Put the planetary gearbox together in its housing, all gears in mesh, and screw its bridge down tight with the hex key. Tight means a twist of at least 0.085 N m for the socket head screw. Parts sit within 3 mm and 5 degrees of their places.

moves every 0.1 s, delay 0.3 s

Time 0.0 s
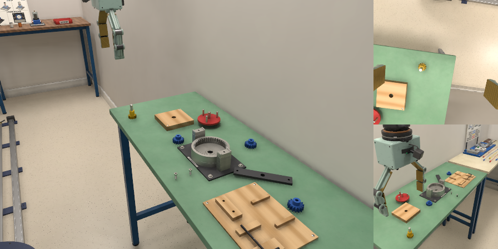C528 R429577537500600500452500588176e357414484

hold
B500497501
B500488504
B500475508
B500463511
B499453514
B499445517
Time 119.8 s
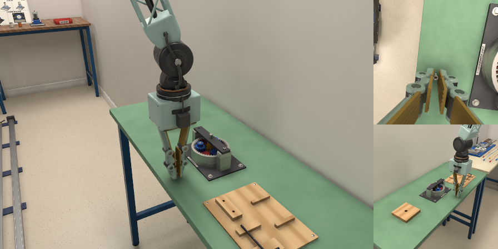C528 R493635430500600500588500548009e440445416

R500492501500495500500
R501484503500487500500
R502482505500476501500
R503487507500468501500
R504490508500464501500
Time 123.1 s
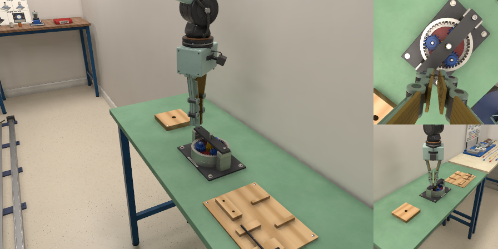C528 R509612470500600500461500408008e432444435

R502505506500482499500
R501505503501491499500
hold
hold
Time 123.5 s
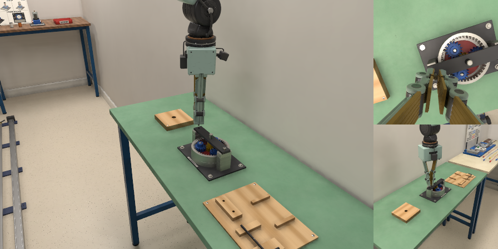C528 R510613474500600500509500400008e434447437

R500500500500500500500
hold
R499502500
R499504500499500500500
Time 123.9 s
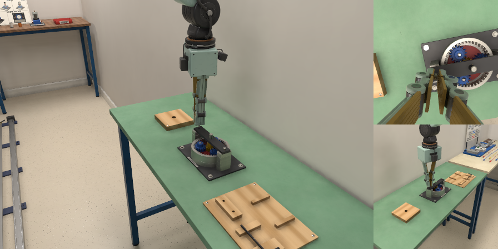C528 R511614475501600501517500401008e434447437

R500505500
R500505500
R500504500
R500504500
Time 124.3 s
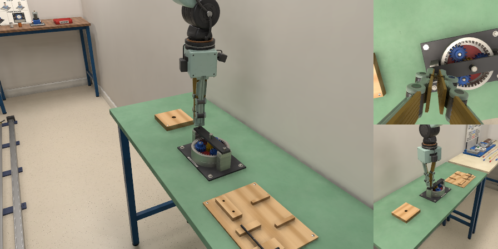C528 R511615475501600500517500401008e434447438

R500504500
R500505500
hold
R500500500
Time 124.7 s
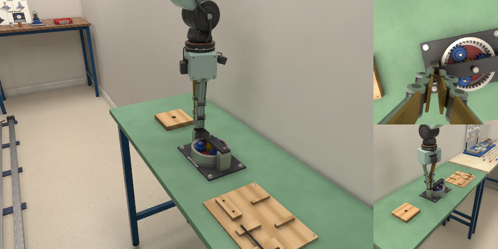C528 R511617475500600499517499401008e435449439

hold
hold
hold
hold
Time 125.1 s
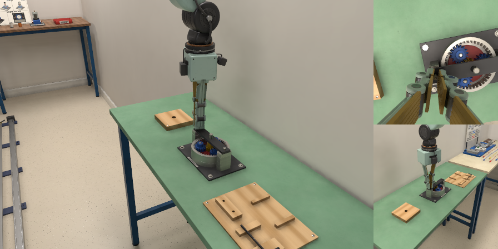C528 R511618475500600499517499401008e436449439

hold
R500500501500517500500
R500500501500534500500
R500500500500541500500
R500500500500541500500
R500500500500541500500
R500500500500540500500
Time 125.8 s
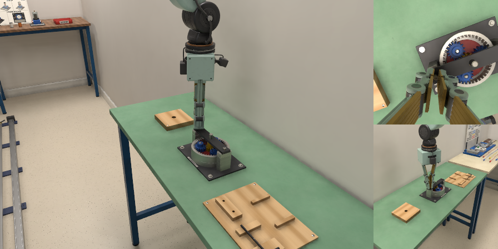C528 R511618475500600499493499400008e436449439

R500500500500541500500
R500500500500541500500
R500500500500540500500
R500500500501540500500
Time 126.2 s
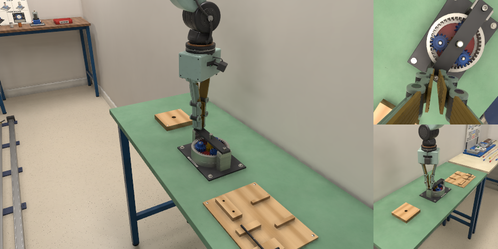C528 R511618475500600499437499422008e436449439

R500500500500541500500
R500500500500541500500
R500500500500541500500
R500500500501541500500
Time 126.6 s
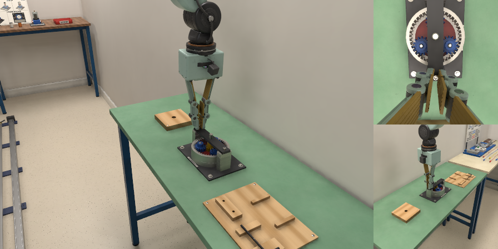C528 R511618475499600500404499472008e436450439

R500500500500541500500
R500500500500541500500
R500500500500541500500
R499500500500541500500
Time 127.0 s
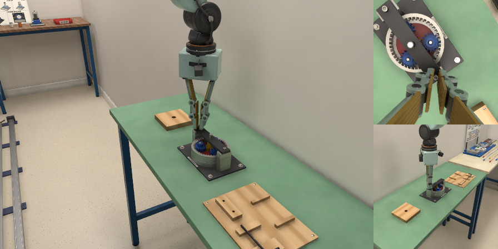C528 R511618475500600500406499533008e436449438

R499500500500541500500
R499500500501541500500
R499500500501541501500
R499500500500541501500
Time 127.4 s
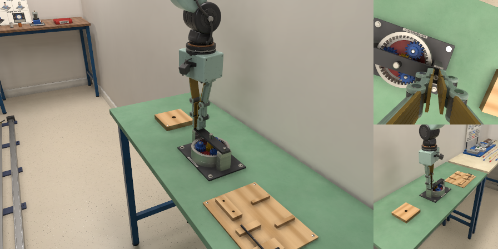C528 R511618475500600500442500581008e436449438

R499500500500541501500
R499500500500540500500
R499500500500540500500
R499500500500541500500
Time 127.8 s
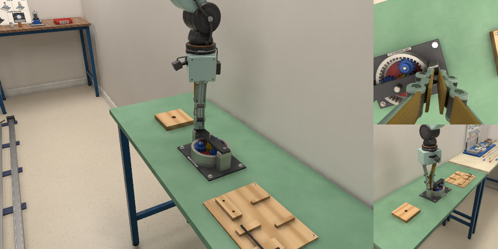C528 R511618475500600500500500600008e436449438

R499500500501541500500
R499500500501541500500
R499500500501541500500
R499500500500541501500
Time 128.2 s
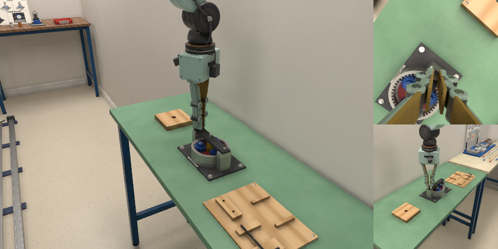C528 R511618475501600500557500582008e436449438

R499500500500541501500
R499500501501541500500
R499500500501541500500
R499500500500541500500
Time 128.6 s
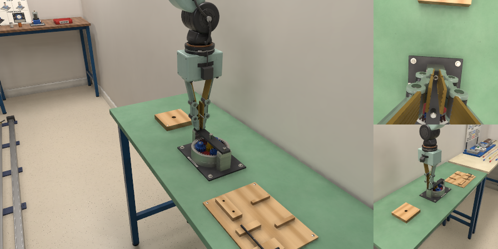C528 R511618474501600500594499534008e436449439

R500500500500541501500
R499500501500541500500
R499500501501541500500
R499500501500536500500
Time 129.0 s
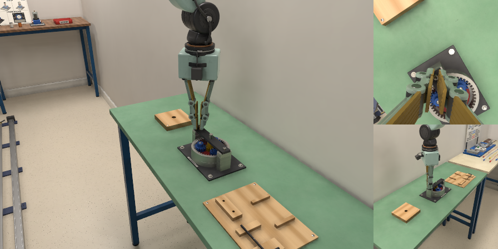C528 R511618474501600500597499474008e435449439

R500500500501520500500
R500500500500506500500
hold
hold
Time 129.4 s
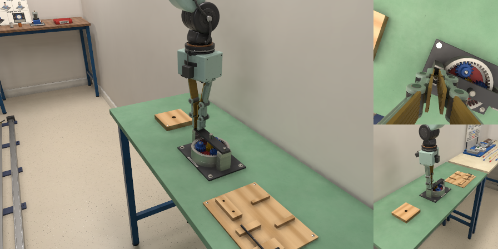C528 R511618475501600499566499425008e436449439

R499500501500501500514
R499500501500501500507
hold
R500500500
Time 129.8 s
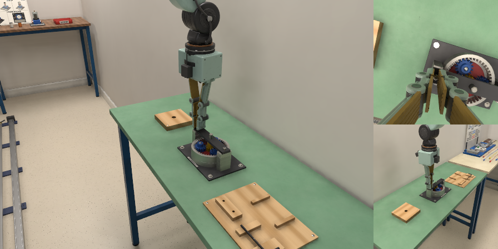C528 R511618475501600499561499421008e436449439

R501500499500494500500
R501500499501480500500
R500499500501466501500
R500499500500460501500
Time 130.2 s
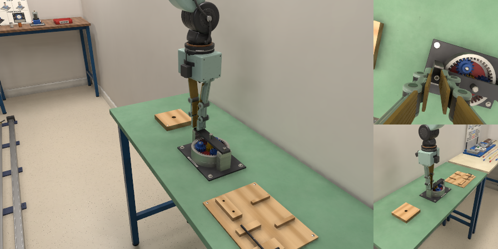C528 R510618475501600499561499421016e435449439

R500500501500459500500
R500500500500458500500
R500500500500458500500
R500500500500458500500
